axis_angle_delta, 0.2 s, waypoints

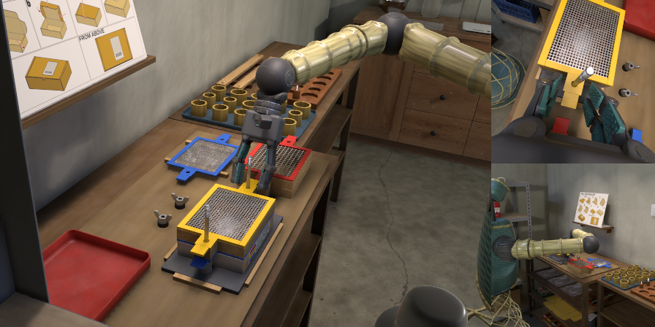R 675 17 101, 0 49 -87, 100 1 0, 50. Base. Camera 357 951 675, 30 -83 -48, -93 -37 6

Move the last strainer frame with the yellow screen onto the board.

position: -0.1 0.5 -1.3; rotation: 0.85 -0.51 -0.10 0.2
base: 0.0 0.0 0.0
